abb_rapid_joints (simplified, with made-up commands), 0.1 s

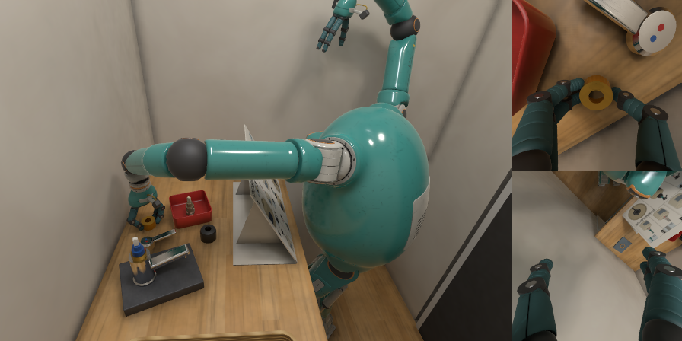R joints -6 147 77 86 -36 115 148, 249 -187 535, 20 0 -98, 0 100 0, 126, tips 0 -75 146, 12 74 147, -12 74 147. L joints 90 82 -106 79 -71 63 98, 471 494 18, 0 0 -100, 1 100 0, 36, tips 0 27 145, 12 -26 147, -12 -26 147. Torso joints 480. Base. Camera -230 832 703, 51 -66 -55, -77 -64 5
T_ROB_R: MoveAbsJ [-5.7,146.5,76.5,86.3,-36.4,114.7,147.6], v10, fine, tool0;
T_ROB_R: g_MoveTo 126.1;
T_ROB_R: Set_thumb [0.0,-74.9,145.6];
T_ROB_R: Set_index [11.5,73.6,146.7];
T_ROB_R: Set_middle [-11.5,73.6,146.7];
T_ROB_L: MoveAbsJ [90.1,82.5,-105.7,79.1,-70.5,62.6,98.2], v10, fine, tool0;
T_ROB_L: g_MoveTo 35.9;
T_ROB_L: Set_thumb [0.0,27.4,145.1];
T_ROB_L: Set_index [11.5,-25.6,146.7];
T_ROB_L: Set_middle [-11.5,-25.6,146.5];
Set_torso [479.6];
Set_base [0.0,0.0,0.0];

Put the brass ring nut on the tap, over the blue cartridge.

T_ROB_L: MoveAbsJ [90.4,82.7,-105.7,79.2,-70.6,63.0,98.5], v20, fine, tool0;
T_ROB_L: g_MoveTo 20.2;
T_ROB_L: Set_thumb [0.0,0.5,134.2];
T_ROB_L: Set_index [11.5,-5.2,139.7];
T_ROB_L: Set_middle [-11.5,-5.2,139.6];
Set_base [-0.1,0.1,0.0];
